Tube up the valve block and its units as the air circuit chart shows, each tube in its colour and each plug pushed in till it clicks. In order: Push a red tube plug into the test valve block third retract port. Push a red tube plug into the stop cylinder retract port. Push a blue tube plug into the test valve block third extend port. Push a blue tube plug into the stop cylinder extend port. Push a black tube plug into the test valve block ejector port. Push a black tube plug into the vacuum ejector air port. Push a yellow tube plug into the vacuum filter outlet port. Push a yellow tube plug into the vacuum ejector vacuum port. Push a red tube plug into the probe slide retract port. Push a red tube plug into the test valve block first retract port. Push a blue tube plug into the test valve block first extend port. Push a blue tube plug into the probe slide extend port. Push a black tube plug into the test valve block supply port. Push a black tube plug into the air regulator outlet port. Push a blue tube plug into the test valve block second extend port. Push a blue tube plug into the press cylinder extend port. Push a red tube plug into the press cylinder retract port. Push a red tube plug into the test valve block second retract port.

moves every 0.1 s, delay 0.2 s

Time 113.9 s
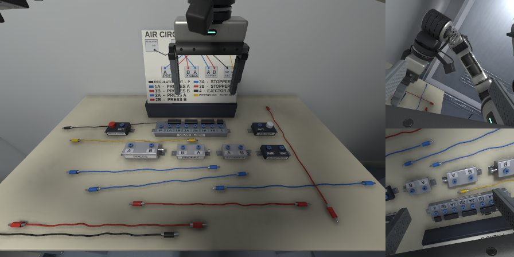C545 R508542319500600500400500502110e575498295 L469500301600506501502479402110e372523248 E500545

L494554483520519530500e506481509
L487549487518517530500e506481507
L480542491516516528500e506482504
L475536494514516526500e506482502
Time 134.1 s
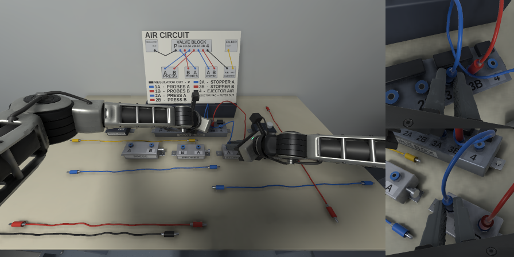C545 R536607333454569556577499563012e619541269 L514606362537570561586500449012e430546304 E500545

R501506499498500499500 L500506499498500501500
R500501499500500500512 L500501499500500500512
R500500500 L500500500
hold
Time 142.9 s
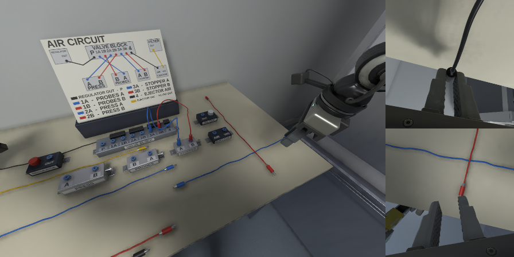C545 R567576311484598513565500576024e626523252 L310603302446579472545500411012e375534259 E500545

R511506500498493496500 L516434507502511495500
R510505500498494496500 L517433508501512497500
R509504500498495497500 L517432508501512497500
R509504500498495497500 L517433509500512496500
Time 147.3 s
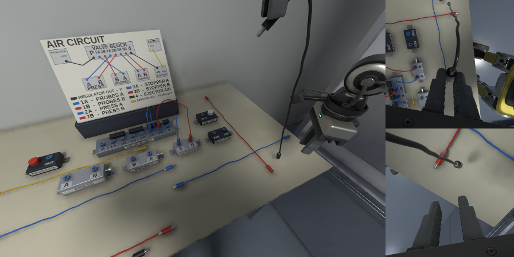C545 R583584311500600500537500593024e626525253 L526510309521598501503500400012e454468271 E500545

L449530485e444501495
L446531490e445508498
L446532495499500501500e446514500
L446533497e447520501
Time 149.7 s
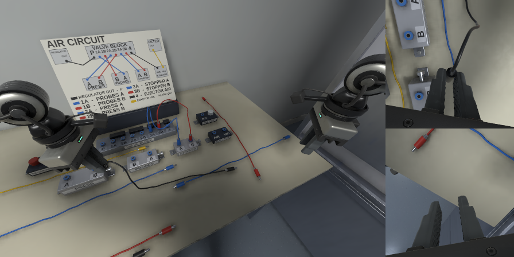C545 R582584311500600500537500593024e626525253 L439589300518598500503500400012e374522255 E500545

hold
hold
hold
hold
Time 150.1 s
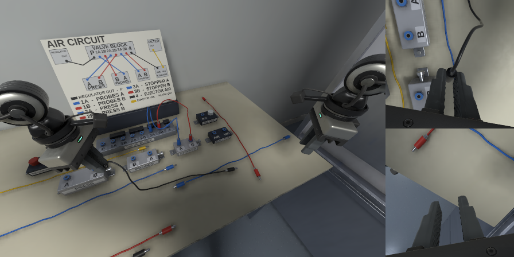C545 R582584311500600500537500593024e626525253 L439589300518598500503500400012e374522255 E500545

R486503499499497498496
R471507499498493495500
R458509499497491493500e479490542
R450509499498489491500e469487551
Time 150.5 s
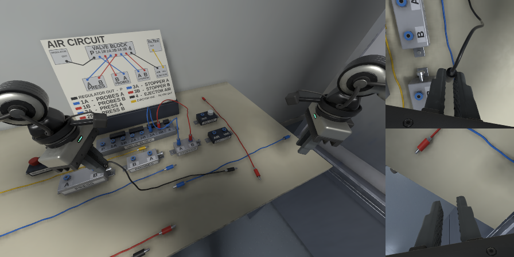C545 R576585311504600499532500595020e624524259 L439589300518598500504500400012e374522255 E500545

R446512499498485489500e458489557
R446516499498482486500e447495559
R450519500499479484500e437498555
R454520500500478483500
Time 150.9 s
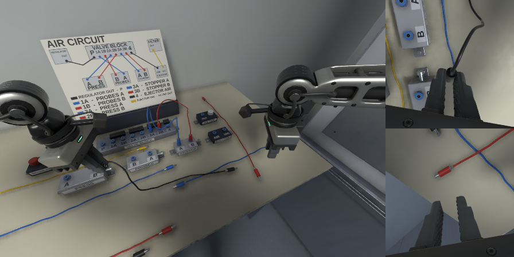C545 R556589311519598497515500599020e612520277 L439588300518598500503500400012e374522255 E500545

R457521501501479484500
R461520501502482486500
R470517501503487490500
R480513501502492495500
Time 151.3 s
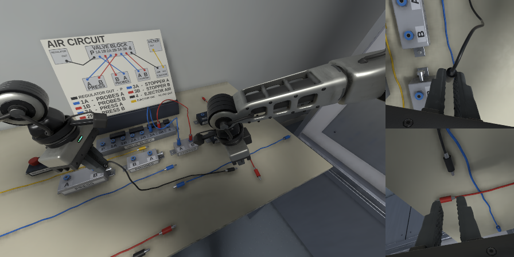C545 R534600311544589509480501598020e576522301 L439589300518598500503500400012e374522255 E500545

R490507500501496498500
hold
hold
hold
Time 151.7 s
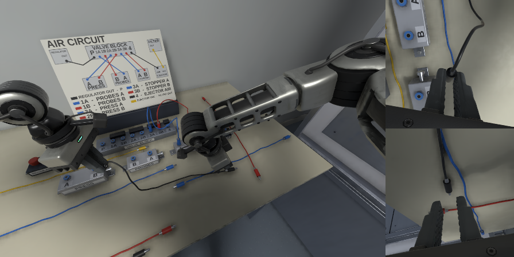C545 R529603312549586514472500596020e567525304 L439589300518598500503500400012e374522255 E500545

R506504502501499496500
R512510503503498490500
R515515503504497487500
R514517502504497486500
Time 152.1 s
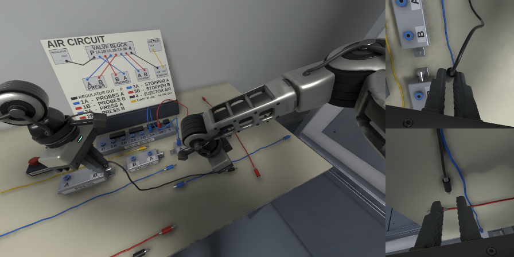C545 R531605312552584516471500596020e567525304 L439589300518598500503500400012e374522255 E500545

R509518502504498490500
R504519501502499495500
R501516500501499497500
R500512500
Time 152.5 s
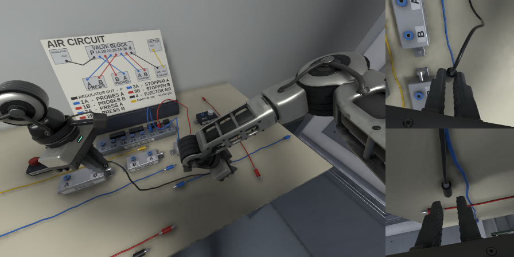C545 R536613313566572522468500595020e559532305 L439589300518598500503500400012e374522255 E500545

R500506500
R500502500500500500500
hold
R500500500500500500480
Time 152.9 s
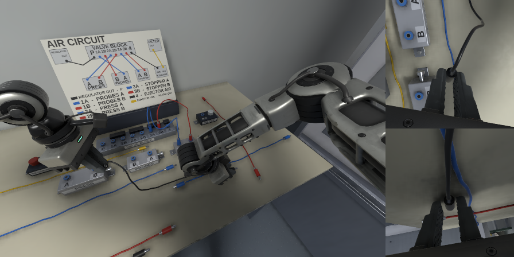C545 R536617313566571523468500595020e557534305 L439589300518598500503500400012e374522255 E500545

hold
hold
hold
hold
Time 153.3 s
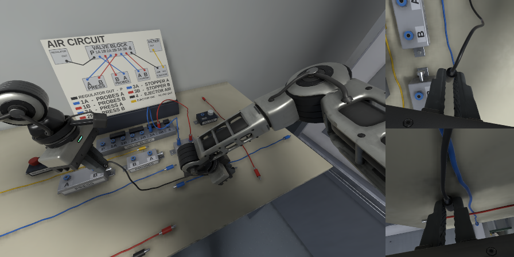C545 R536617313566571523468500595012e557534305 L439589300518598500503500400012e374522255 E500545

hold
R496490499499500503500 L504492507500493498500
R492479499498501506500 L509483514501485495500
R490473500497502510500 L514477520502479492500
R489471501495504514500 L517476524503476490500
R492475505494509518500 L519480528504474490500
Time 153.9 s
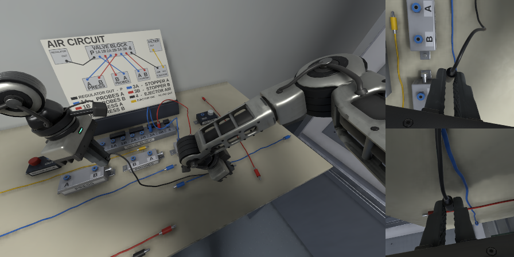C545 R533609313560578520469500595012e561529305 L443582305524597506523500403012e374521256 E500545

R496482509494514522500 L520487531505474491500
R498487512495516524500 L520491531505475491500
R499488514497517525500 L518492531506476492500
R498488515499517525500 L517493530507476493500
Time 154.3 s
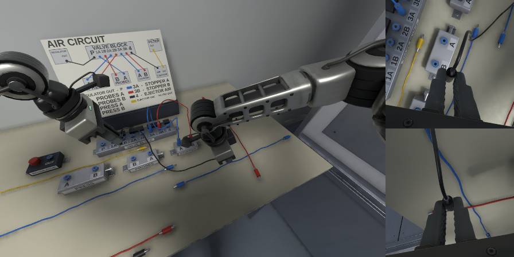C545 R530600316534594504487500599012e578524301 L452576318532592523559500419012e377518262 E500545

R498488516500517525500 L517494530507476493500
R498488517501517525500 L516494530508476494500
R498489519503517525500 L516495530508476495500
R499489522505517524500e530507479 L515496529508477496500
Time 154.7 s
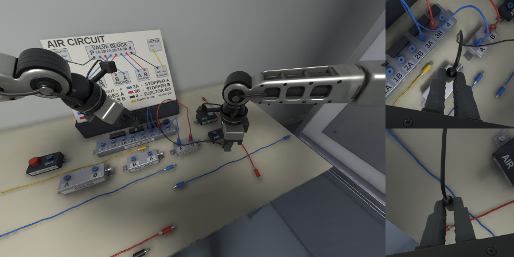C545 R529595323496600500514500599012e596527293 L459573332529585544584500446012e382515271 E500545

R500490524507517524500 L514498529508478497500
R501490528509517524500 L515500528508479497500e528495530
R503493531510517523500 L515503527508480498500e531497530
R504495534511516522500 L513507526507482499500e531502528
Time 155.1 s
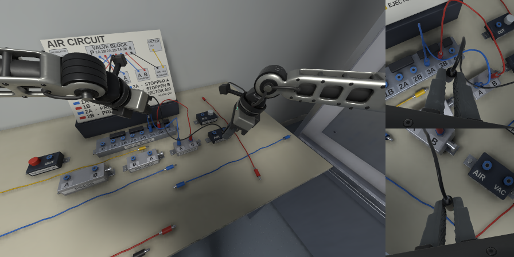C545 R530590334462591516539500592012e608531283 L466572345515578561597500476012e393512284 E500545

R503498534511515520500 L511511525507484499500
R500503529509512514500 L508518522505488499500
R496508523507508509500 L505526519503492500500
R492512516504504505500 L502531516
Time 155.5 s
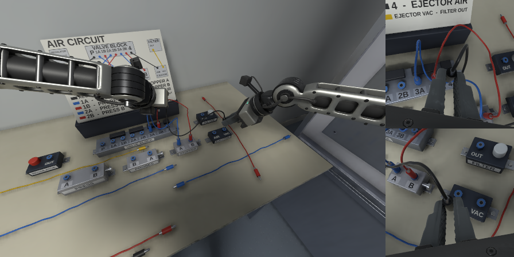C545 R531589348445573540559500581012e613537277 L471577356500571570600499500012e406515295 E500545

R490514510 L500532514501499500500e512516509
R491512506 L499528511e508514506
R493509505 L500521507
R496505503 L500512503
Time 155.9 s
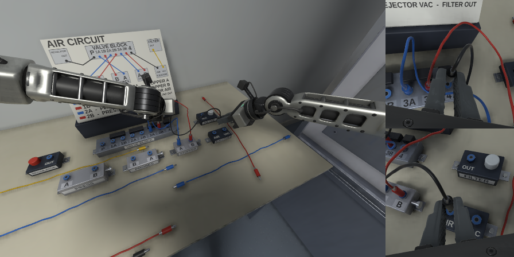C545 R527594354443569544561500579012e609541281 L472590362498570571600500504012e412523299 E500545

hold
hold
hold
hold
R499504498 L502505500
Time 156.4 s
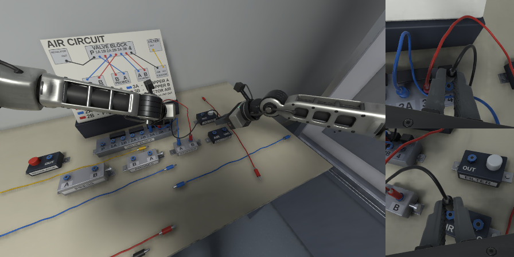C545 R526596355443570544561500579012e608542282 L472594363498570571600500503012e412525299 E500545

R498508495 L505510501500499500500
R497511495 L506512501
R498512497 L505513500
R499513498 L502513500
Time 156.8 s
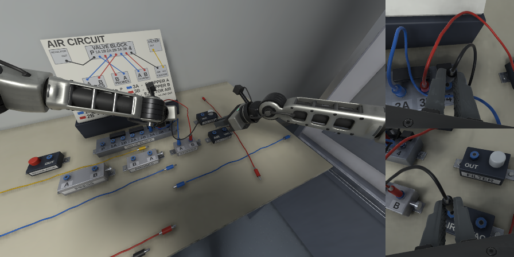C545 R525599353443570544561500579012e608543281 L474597363497570571600500504012e414527300 E500545

R500512499 L500512500
R500510500 L500509500
R500508500 L501508499
R500508500 L500508500
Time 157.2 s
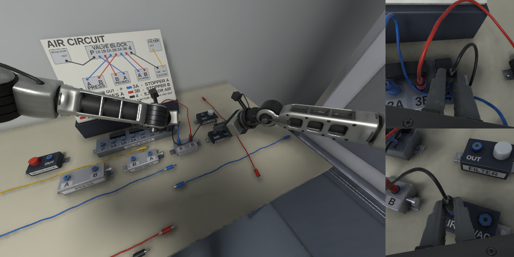C545 R525603353443570544561500579012e608545282 L474602363497570571600500504012e415530301 E500545

R500509500e498500502 L500509500499500500500e504502501
R501511499499500499500 L500511499498500500500
R501512499498500498500 L500512499498500500500
R502513498497500497500 L500514498497501500500
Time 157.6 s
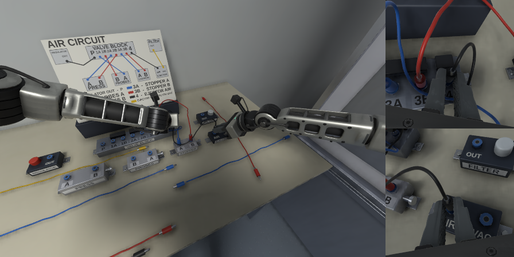C545 R525606353443569545561499579012e607546282 L474604363497570571600500505012e417532302 E500545

R502515498 L500516498496501500500
hold
R502512498 L500512498496500500500
hold
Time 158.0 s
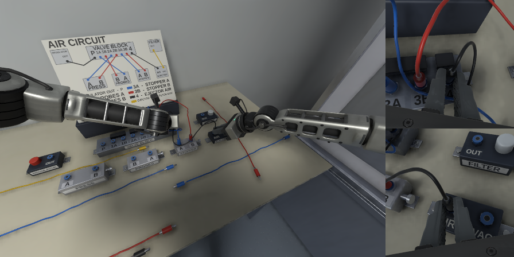C545 R525608353444569545561499579012e606546283 L474606364497570571600500504012e417533302 E500545

hold
R502505499498500499500 L500506499498500500500
R501501499500500500512 L500501500499500500512
R501500499 L500500500
hold
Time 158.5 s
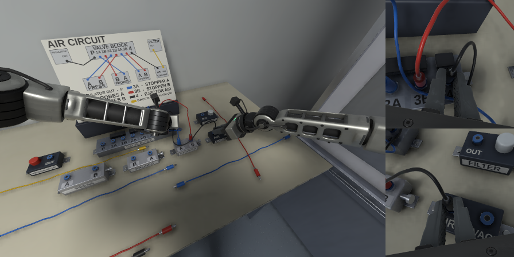C545 R525608353443569545561499579020e607546282 L474605363497570571600500504012e417533301 E500545

L499499500500499500500
R501497499 L499498499
R507488495 L501488491
R514477490e507494494 L501475482e491482496
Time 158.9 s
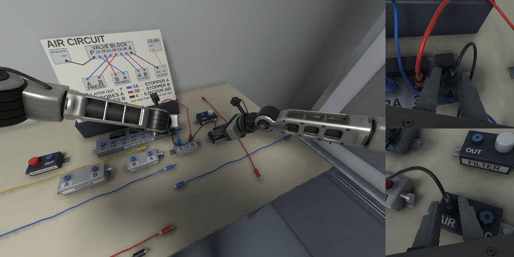C545 R525607353443569545561499579024e607546282 L474605363496570571600500505024e417533301 E500545

R519468485e520483482 L502462475e487474494
R520467483500500500500 L502455470498500500500e488472492
R516476486499500499500 L502450469496500500500e488468490
R511487489 L500448469494500500500e488466487
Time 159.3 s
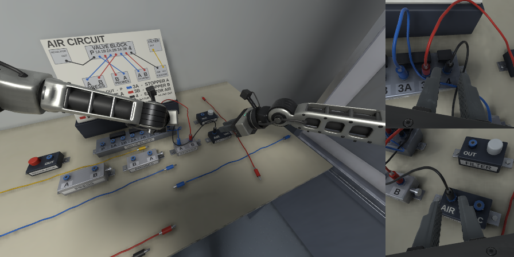C545 R533595347444569545562499579024e615540274 L475590353497571570600500505024e412523299 E500545

R509492490498500498500 L494449469493501500500e482468482
R509493489498501497500 L485455468492503500500e474474475
R509493488498501497500 L467473470491505500500e460487465
R509494488498501498500 L452491473490507500500
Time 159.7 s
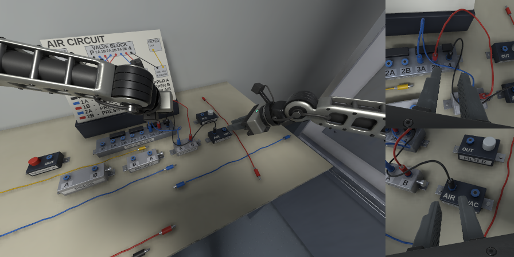C545 R537590342446572544562499579024e618537270 L473570340498577564600500503024e406512294 E500545

R509494489498501498500 L444503477490508500500
R509494490498500498500 L442510479490509500500
R509494490498500498500 L442513480490509501500
R509494489498501497500 L442514480490509502500
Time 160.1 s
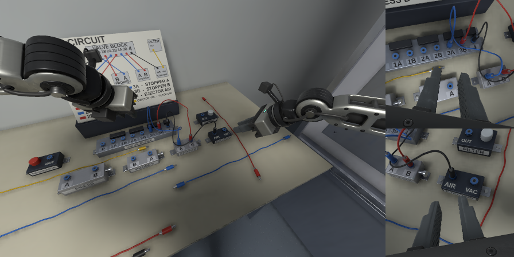C545 R541588337449575542563499578024e621535266 L452567329504585553600500492024e386512275 E500545

R509493489497501497500 L442515479489511502500
R509493489497501496500 L443516479487513503500
R510493488496502495500 L443517479486515505500
R511492487495502495500 L442518479485516506500
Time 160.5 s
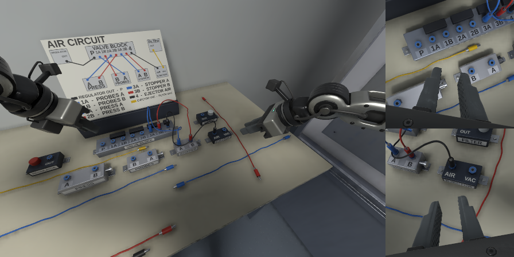C545 R545584331453579540564499577024e624533261 L423574319510593535597499474024e371527245 E500545

R512491487495502495500 L442519478484517507500
R512491486495502494500 L442520478483519509500
R512491486494502493500 L442520479482521511500
R512491486493502493500 L441521479482522513500
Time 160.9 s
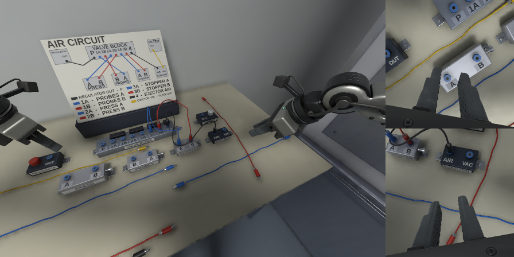C545 R550581326460584536566499575024e625531258 L400582311507599513588500453024e370531238 E500545

R513490485493503493500 L440521480483522515500
R513490485493503493500 L439520481484522517500
R513491485493502493500 L439520481486522517500
R512493485494502493500 L441521483489520516500
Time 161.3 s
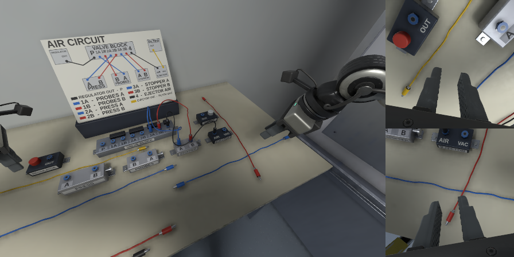C545 R556576319472592527569500572024e625528256 L370592301484598485566499425024e370531238 E500545

R511496486495502495500 L445520485492517515500
R510497489496501496500 L452517487494513513500
R507499492497501497500 L464513491496509509500
R504500494498501498500 L475509496498507506500
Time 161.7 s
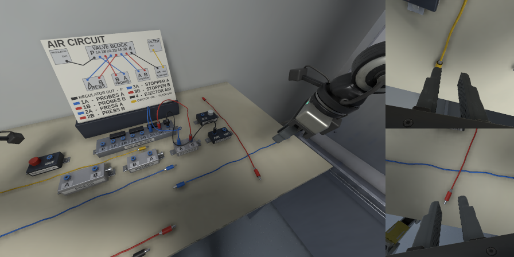C545 R561574313479596521571500570024e626527254 L349600294462590479547499412024e370532236 E500545

R503500497 L487505499
R501500499
L500500501500500501500
hold
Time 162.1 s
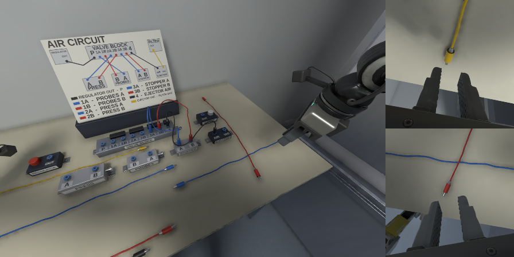C545 R562573311482597519572500570024e626527253 L340603292455587480540500408024e370532235 E500545

L499500500499501501500
L496504499498504504500
L493509498497507508500
L490513497496510512500
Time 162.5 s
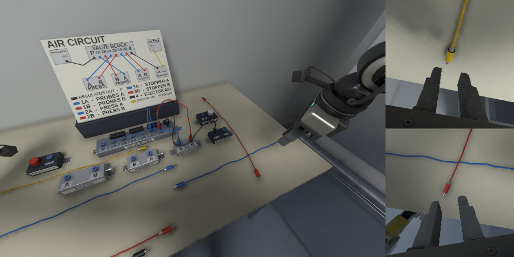C545 R562573311482597519572500570024e626527253 L339604292451585480537500407024e370532236 E500545

L489515497496511513500
L492518497497508511500
L495520498498505508500
L498518500499502504500
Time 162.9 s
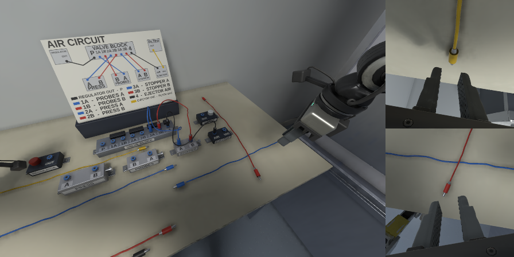C545 R562573311482597519572500570024e626527253 L335610291436575483525500403024e370533237 E500545

L499513500500500502500
L500507499500500501500
L500502500500500500476
hold
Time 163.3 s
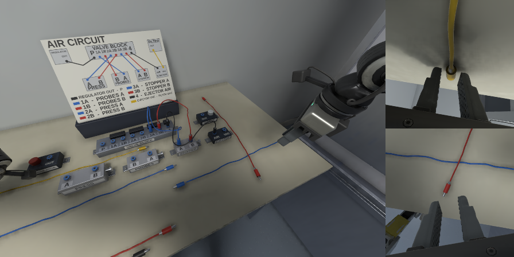C545 R562573311482597519572500570024e626527253 L334617291431570484522500402024e370534242 E500545

hold
hold
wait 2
R504503500498496498500 L502484505501500495500
R508507500496492497500 L504467510503499489500
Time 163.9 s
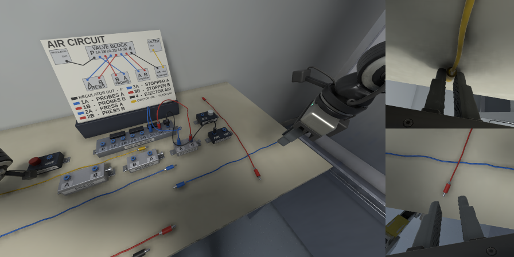C545 R562573311482597519572500570024e626527253 L334617291431571484522500403012e370534242 E500545

R510509499496491496500 L509453515504495486500
R510509499496491495500 L515444520504491485500
R508507500497492496500 L521441525504486486500
R505505500498494497500 L525441528504483488500
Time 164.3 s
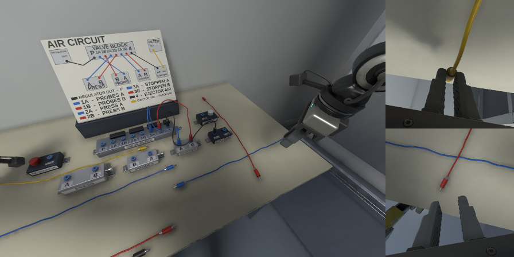C545 R565576311484598513565500576024e626527254 L336604295442580485525500403012e370532237 E500545

R505504500498495497500 L528440529505482489500
R505504500498495497500 L528441530506481490500e507485534
R505504500499495498500 L529441529506481490500e509480534
R505504500499495498500 L529443527507482491500e511476531
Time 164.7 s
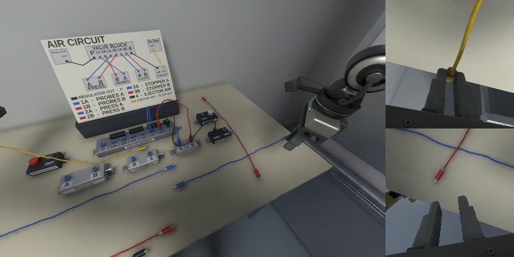C545 R568579310489599507556500583024e625528256 L348574308466592480550500414012e372527249 E500545

R505503500499496498500 L527450521507485492500e510474521
R504502500499497498500 L524456515507487493500e509470512
R503503500499497498500 L523457512507489493500e510467506
R504504500498496498500 L525448512511491491500e510468502
